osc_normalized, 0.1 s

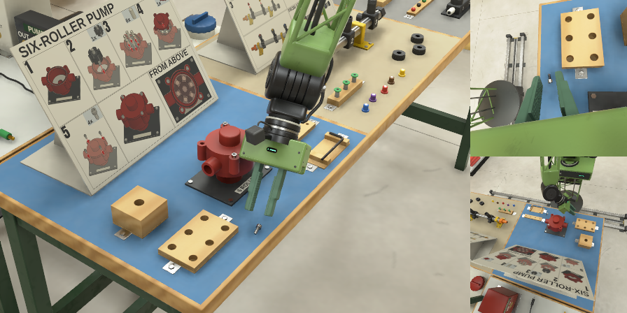R 643 160 35, -13 63 -77, 98 20 0, 25. Camera 178 902 795, 46 -66 -59, -82 -58 1

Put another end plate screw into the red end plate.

[-0.004, 0.005, -0.022, 0.001, -0.001, 0.015, 0.52]
